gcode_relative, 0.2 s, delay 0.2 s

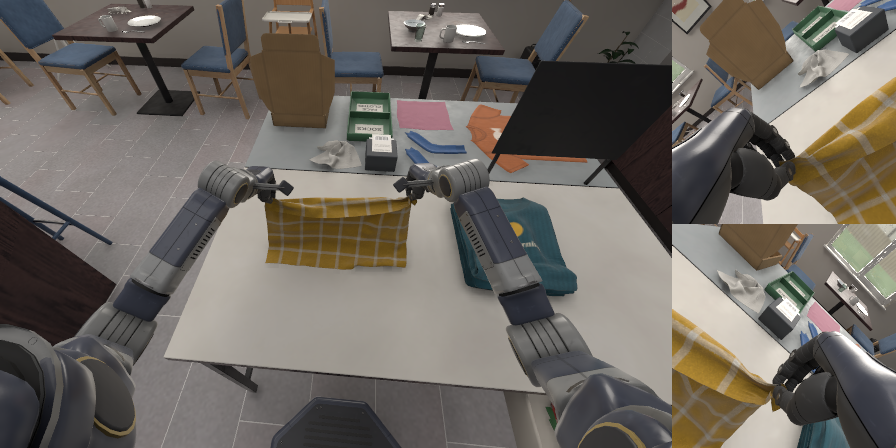R 644 -150 1015, 15 3 -99, 97 18 15, 0, tips 15 44 121, 21 56 125, 4 57 124, -13 53 122, -28 55 109. L 600 226 1016, 14 0 -99, -99 -1 -14, 0, tips 16 -44 122, 20 -58 125, 4 -57 125, -12 -53 122, -27 -55 109. Base. Head 5 52. Camera 110 7 1559, 61 5 -79, 9 -100 0

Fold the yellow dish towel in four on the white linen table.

T1 G91 G1 X14.9 Y1.4 Z-11.8 A0.0 B0.3 C0.0 S0.2
T2 G91 G1 X15.1 Y1.8 Z-11.7 A0.0 B0.2 C0.0 S0.0
